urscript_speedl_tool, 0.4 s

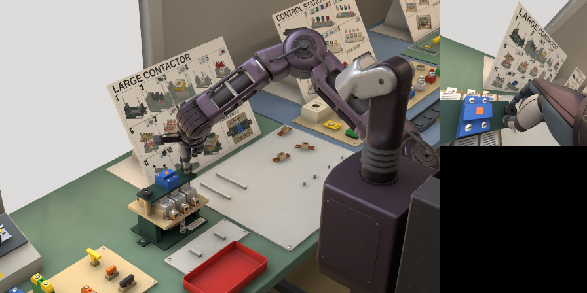R -86 845 1298, 0 100 0, -16 0 99, 12, tips 12 22 104, 12 57 106, 5 36 62, -8 34 56, -18 33 50. Base. Camera 979, 0 52 85, 100 1 0

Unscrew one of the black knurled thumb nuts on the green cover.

speedl(in_tool([-0.002, -0.001, -0.002, 0.00, 0.00, -2.07]), a=5)
rq_move(255)
set_thumb([0.000, 0.015, -0.002])
set_index([0.000, -0.016, -0.003])
set_middle([0.000, 0.000, -0.011])
set_ring([0.000, 0.001, -0.006])
set_little([0.001, 0.001, -0.009])
set_base([0.000, 0.000, 0.000])
